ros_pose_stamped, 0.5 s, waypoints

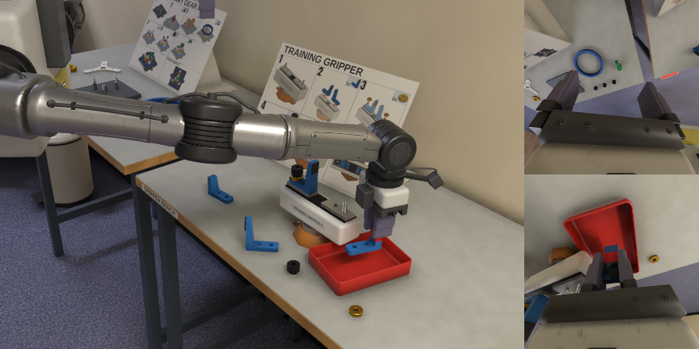R 720 -245 102, 0 0 -100, 29 -96 0, 21. L 392 453 340, 0 0 -100, 0 -100 0, 94. Base. Camera 432 -1179 745, 6 87 -49, 100 -6 2
right_pose: {position: {x: 0.7203, y: -0.2449, z: 0.1017}, orientation: {x: -0.989, y: -0.145, z: 0.000, w: 0.000}}
right_gripper: {position: 0.0211}
left_pose: {position: {x: 0.3916, y: 0.4531, z: 0.3405}, orientation: {x: -1.000, y: -0.001, z: 0.000, w: 0.000}}
left_gripper: {position: 0.0940}
base: {forward: 0.0000, left: 0.0000, turn_left: 0.000}

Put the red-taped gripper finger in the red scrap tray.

right_pose: {position: {x: 0.7215, y: -0.2434, z: 0.0931}, orientation: {x: -0.989, y: -0.145, z: 0.001, w: 0.000}}
right_gripper: {position: 0.0103}
left_pose: {position: {x: 0.3918, y: 0.4532, z: 0.3406}, orientation: {x: -1.000, y: -0.001, z: 0.000, w: 0.000}}
base: {forward: 0.0001, left: 0.0000, turn_left: 0.000}
